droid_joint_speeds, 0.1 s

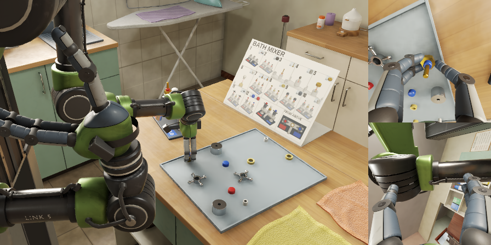R joints 2 -44 135 0 95 0, 76 -220 1464, -72 3 69, -69 2 -72, 126, tips 0 -75 146, 12 74 147, -12 74 147. L joints 18 -13 93 -37 -72 -97, 350 367 890, 0 -5 -100, -2 100 -5, 19, tips 0 18 145, 12 -19 147, -12 -18 146. Torso joints 843. Base. Camera 220 -660 1666, 10 84 -53, 99 -11 0

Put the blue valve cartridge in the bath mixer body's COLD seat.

[0.00, 0.00, 0.00, 0.00, 0.00, 0.00, 0.00, 0.000, 0.000, 0.000, 0.000, 0.000, 0.000, 0.000, 0.000, 0.000, 0.08, -0.07, 0.36, 0.06, -0.19, -0.25, 0.97, 0.000, 0.000, 0.000, 0.000, 0.000, 0.000, 0.000, 0.000, 0.000, 0.000, 0.000, 0.000, 0.00]
